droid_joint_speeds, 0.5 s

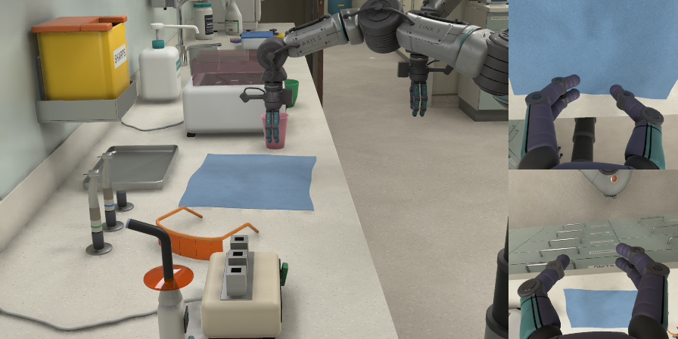R joints 133 -13 59 95 -41 -56 -55, 250 77 143, 0 0 -100, -70 72 0, 43, tips 0 -28 96, 8 26 97, -8 26 97. L joints 107 -1 -48 52 49 -71 89, 435 317 100, 0 0 -100, 60 -80 0, 27, tips 0 21 96, 8 -17 96, -8 -17 96. Torso joints 395. Camera -462 1223 474, 69 -65 -33, -69 -72 -2

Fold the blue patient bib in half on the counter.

[-0.02, -0.01, 0.00, -0.01, -0.01, 0.01, -0.02, 0.46, 0.000, 0.000, 0.000, 0.000, 0.000, 0.000, 0.000, 0.000, 0.000, -0.06, 0.03, 0.00, -0.10, 0.00, -0.01, 0.07, 0.64, 0.000, -0.003, 0.000, 0.000, 0.001, -0.002, 0.000, 0.001, -0.002, 0.000]
